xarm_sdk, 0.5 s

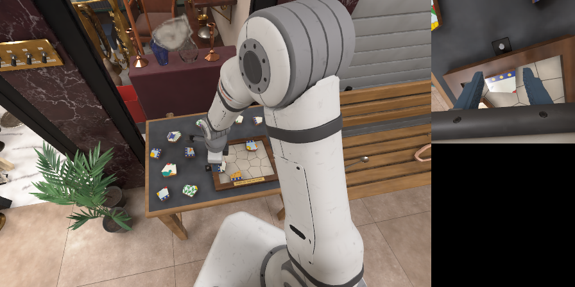R 312 343 59, 0 0 -100, 91 41 0, 53. Base. Head 26 57. Camera -13 181 739, 49 24 -83, 44 -90 0
arm.set_servo_cartesian([311.6, 342.7, 58.7, 179.8, 0.0, 114.5])
arm.set_gripper_position(412)
base.move(0.0, 0.0, 0.0)
head.move(26.4, 56.6)

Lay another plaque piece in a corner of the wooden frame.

arm.set_servo_cartesian([325.2, 446.0, 48.6, 179.8, -0.4, 119.8])
arm.set_gripper_position(435)
base.move(0.1, 0.0, 0.0)
head.move(26.2, 56.6)
